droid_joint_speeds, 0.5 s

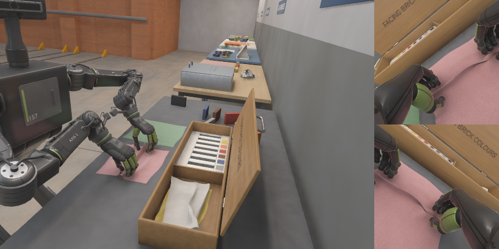R joints 68 20 -83 120 32 -90 85, 413 35 815, 3 11 -99, 98 18 6, 17, tips 16 33 124, 21 66 125, 4 64 125, -12 66 121, -28 68 109. L joints 72 67 -86 139 38 -72 82, 399 201 815, 5 -9 -99, -100 -2 -4, 29, tips 16 -24 124, 21 -67 125, 4 -69 125, -12 -68 121, -28 -70 109. Torso joints 311. Base. Camera 851 -670 1357, -27 88 -39, 94 32 7

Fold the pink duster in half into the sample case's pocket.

[0.00, 0.00, 0.01, -0.01, 0.01, 0.00, -0.01, 0.70, -0.001, -0.002, 0.000, 0.000, -0.002, 0.000, 0.001, -0.002, -0.001, 0.000, 0.002, 0.000, 0.000, 0.002, 0.000, 0.00, -0.01, 0.00, -0.01, -0.02, 0.00, 0.00, 0.94, 0.005, -0.041, -0.008, 0.000, 0.017, -0.004, 0.000, 0.008, -0.002, 0.000, 0.008, 0.000, 0.000, 0.008, 0.000, 0.000, 0.000, 0.000, 0.000]
